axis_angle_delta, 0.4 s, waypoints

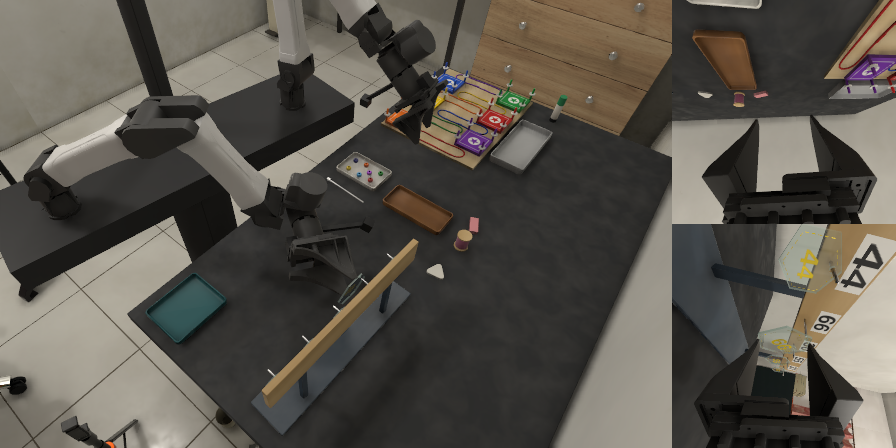R 585 33 865, 92 -39 -9, 13 7 99, 65. L 403 419 911, 67 25 -70, -34 94 0, 69. Camera 891 -282 1547, -48 43 -76, 65 76 2

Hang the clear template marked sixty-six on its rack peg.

right position: 0.4 -0.1 -0.1; rotation: -0.91 0.41 -0.07 0.1; gripper: 6.0
